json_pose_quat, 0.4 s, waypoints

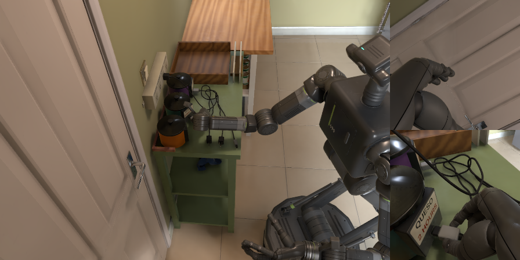R 554 -456 892, 42 -49 -77, -76 -64 0, 8, tips 15 30 125, 15 62 126, 7 45 62, -10 43 56, -22 42 50. L 477 301 1140, 55 -82 16, -83 -56 -2, 96, tips 15 12 123, 21 -106 124, 4 -106 125, -13 -107 122, -28 -104 102. Base. Camera 675 698 2056, -7 -68 -73, -98 18 -7
{"right": {"position": [0.554, -0.456, 0.892], "rotation": [0.142, 0.852, -0.397, 0.310], "gripper": 0.008, "thumb": [0.015, 0.030, 0.125], "index": [0.015, 0.062, 0.126], "middle": [0.007, 0.045, 0.062], "ring": [-0.010, 0.043, 0.056], "little": [-0.022, 0.042, 0.050]}, "left": {"position": [0.477, 0.301, 1.140], "rotation": [0.350, 0.569, -0.309, 0.677], "gripper": 0.096, "thumb": [0.015, 0.012, 0.123], "index": [0.021, -0.106, 0.124], "middle": [0.004, -0.106, 0.125], "ring": [-0.013, -0.107, 0.122], "little": [-0.028, -0.104, 0.102]}, "base": [0.000, 0.000, 0.000]}

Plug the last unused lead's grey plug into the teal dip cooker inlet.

{"right": {"position": [0.557, -0.460, 0.893], "gripper": 0.000, "thumb": [0.017, 0.045, 0.121], "index": [0.017, 0.048, 0.122]}, "left": {"position": [0.477, 0.301, 1.141], "rotation": [0.349, 0.568, -0.310, 0.677]}}
